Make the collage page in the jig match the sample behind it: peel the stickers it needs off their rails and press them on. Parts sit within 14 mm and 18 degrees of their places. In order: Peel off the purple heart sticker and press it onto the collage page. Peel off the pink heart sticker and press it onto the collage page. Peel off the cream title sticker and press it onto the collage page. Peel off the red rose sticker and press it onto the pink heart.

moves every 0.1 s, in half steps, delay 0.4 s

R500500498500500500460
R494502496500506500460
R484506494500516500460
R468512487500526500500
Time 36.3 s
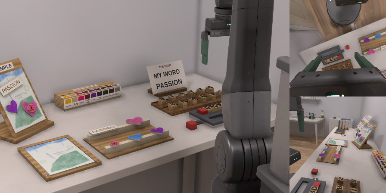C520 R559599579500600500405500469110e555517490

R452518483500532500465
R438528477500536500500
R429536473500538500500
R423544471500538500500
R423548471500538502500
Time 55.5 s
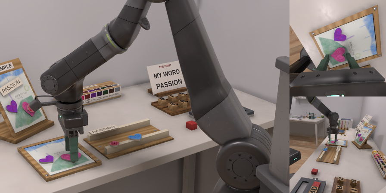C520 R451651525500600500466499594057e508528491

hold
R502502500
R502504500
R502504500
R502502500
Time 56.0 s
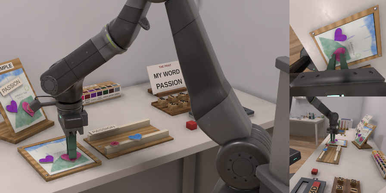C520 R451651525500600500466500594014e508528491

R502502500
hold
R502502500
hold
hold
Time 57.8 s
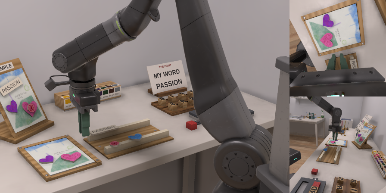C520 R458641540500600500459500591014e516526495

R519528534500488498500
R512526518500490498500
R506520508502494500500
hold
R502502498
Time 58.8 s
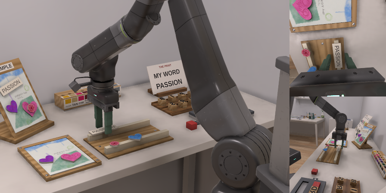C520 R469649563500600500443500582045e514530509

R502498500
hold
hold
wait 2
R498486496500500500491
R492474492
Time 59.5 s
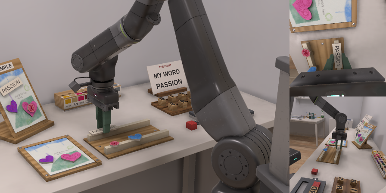C520 R469649563500600500443500582026e514530509

R474468480500498500500
R453470467500494500500
R431478455500492500500
R419488446500492502500
R415496442500492502500
R417504444500490502500
R425512451498490500500
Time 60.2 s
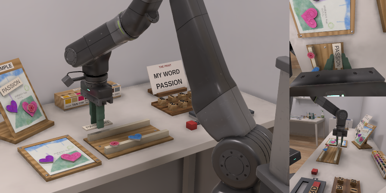C520 R463643559500600500441500581025e514529505

R437516457498492500500
R453522467500490502500
R466524475500490502500
R480522486500494502500
R492518494500496500500
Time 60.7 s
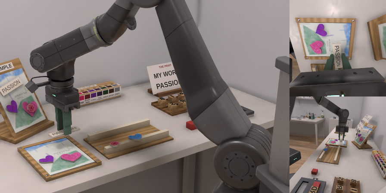C520 R441643545501600500435500576025e503533500

R500508498
hold
hold
hold
R502508500
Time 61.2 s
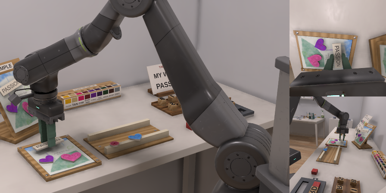C520 R432650539500600500429500571025e496537498

R504514500
R504512500
R502506500500500500510
R502502500500500500509
hold
R502498498
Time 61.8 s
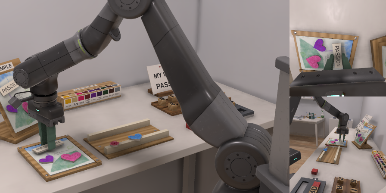C520 R432652539500600500429500571025e495538499

hold
hold
hold
R502492500
R502486500
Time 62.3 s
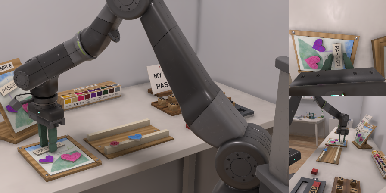C520 R432653539500600500429500571034e494538499

hold
R502494498
R502498500500500500479
R502498500
hold
hold
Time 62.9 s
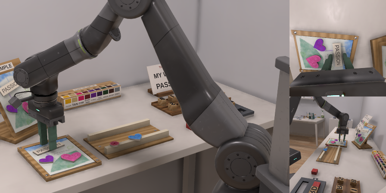C520 R432651539500600500429500571034e495538499

hold
R502500498
R502504498
R502504500
R502502500
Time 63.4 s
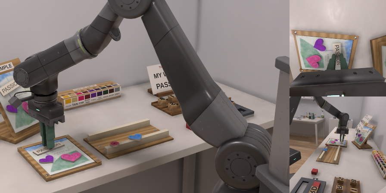C520 R432651539500600500429500571013e495538499

R502500500
R502502498
hold
hold
R502498500
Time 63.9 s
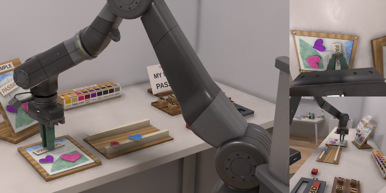C520 R432652539500600500429500571013e495538499

R502494500
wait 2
R502500498
hold
R502502498
R502502500
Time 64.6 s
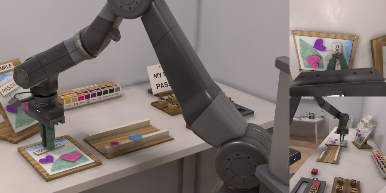C520 R432651539500600500429500571013e495538499

hold
R502502500
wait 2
R502498500
R502494500
R504486500
R508478498
R524468498500502502500
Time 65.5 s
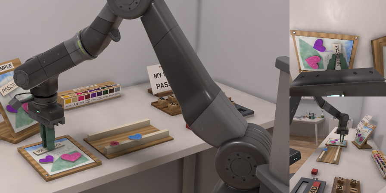C520 R432652539500600500429500571013e495538499

R544460501500504502533
R568462501500506500500
R584470500500508500500
R594478498500508500500
R600486500500506498500
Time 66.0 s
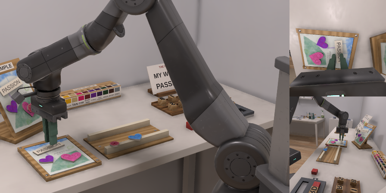C520 R436647539500600500430500571013e498536498

R596498500500506498500
R592506500500508500500
R580512500500508500500
R568518499500506500500
R550524501500506498500
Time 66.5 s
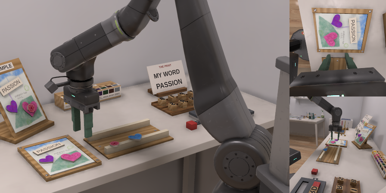C520 R457641539500600500434500575046e515526495

R534526501500506498500
R518524500500506500500
R510516498
R504508500
hold
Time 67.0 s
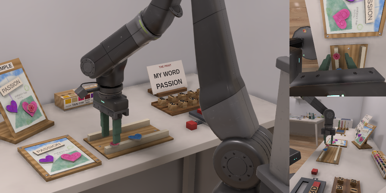C520 R477646540500600500440500580046e525522494

hold
hold
R500498498500500500475
hold
hold
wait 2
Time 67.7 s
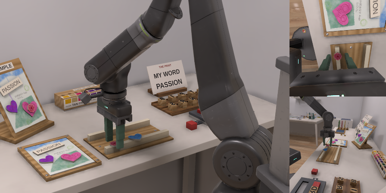C520 R479649540500600500442500581046e524523495

hold
R500486498500500500492
R494474496
R474466488
R450468475
R429478465
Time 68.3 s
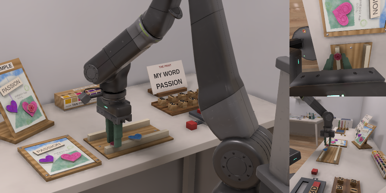C520 R479649539500600500442500581027e524523495

R417490458
R419502460
R431512467
R448522475
R464526481
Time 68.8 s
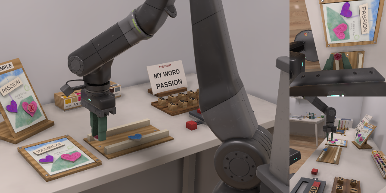C520 R466641533500600500442500581027e523522491

R482524490
R492518496
hold
hold
hold
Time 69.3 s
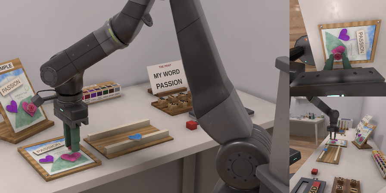C520 R451646526500600500442500581027e511527490

hold
R502508500
R504516502
R502514502
R502508500500500500510
hold
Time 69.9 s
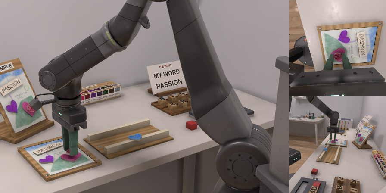C520 R450648526500600500442500581027e509528491

hold
hold
hold
hold
R502498500
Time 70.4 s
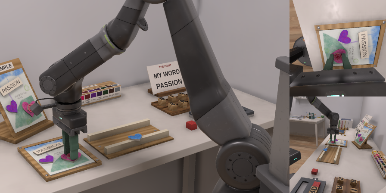C520 R450651526500600500442500581027e507529491

R502492500
R502488500
R502490500
hold
hold
R502498500500500500476
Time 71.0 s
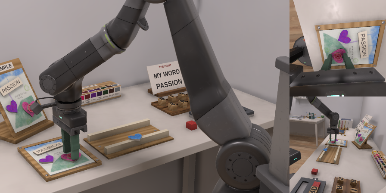C520 R450650526500600500442500581037e508528491

hold
hold
hold
hold
R500502498
R500504498
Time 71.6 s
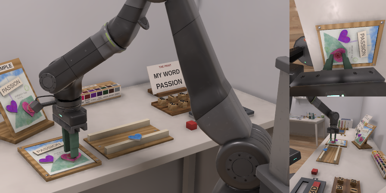C520 R450650526500600500442500581018e508528491

R502504500
hold
R502502500
R502502500
R502502500
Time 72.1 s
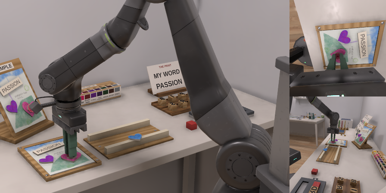C520 R450650526500600500442500581013e508528491

R502502500
hold
hold
R502500500
R502496500
R502494500
R502494500500500500522
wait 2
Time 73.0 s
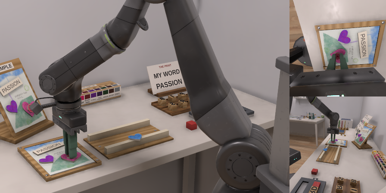C520 R450651526500600500442500581013e508529491

hold
hold
hold
hold
R502502498
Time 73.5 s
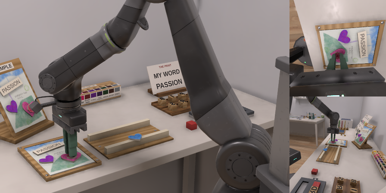C520 R450650526501600500442501581013e508528491

R502504498
R504506498
R504506498
R504502498
R504500496
R504498496
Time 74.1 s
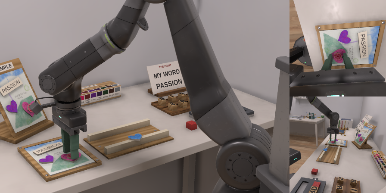C520 R450651526500600500442500581035e508528491

R504498496
R506500496
hold
hold
R500498500
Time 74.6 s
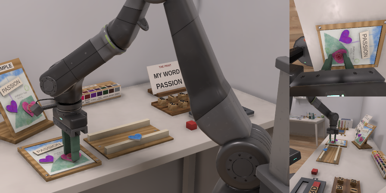C520 R451651525500600500442500581035e508529491

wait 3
R502486500
R502470500
R504450496
R506434492500500502540
R512418486500500502540
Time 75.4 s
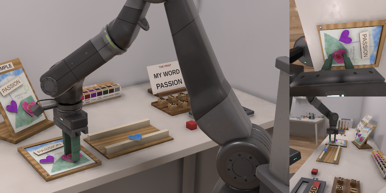C520 R451651525501600500442501581035e508528491

R516412478500500500540
R519420472500500500540
R521432472500500500540
R520448474500500498540
R518460476500500498536
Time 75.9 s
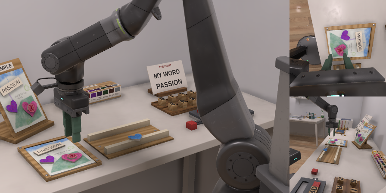C520 R453634523499600500442500581035e518523487

R514472482500500500500
R510482488
R506492494
hold
hold
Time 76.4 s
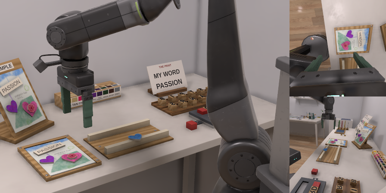C520 R458619515500600500442500581110e532519482

hold
hold
hold
hold
hold
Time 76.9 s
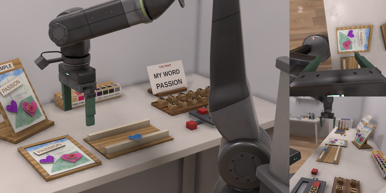C520 R458618514500600500442500581110e534518481

hold
hold
hold
hold
hold
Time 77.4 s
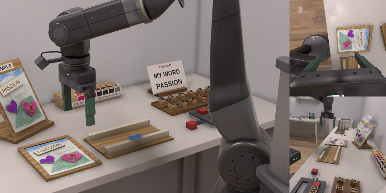C520 R458618514500600500442500581110e534518481

done
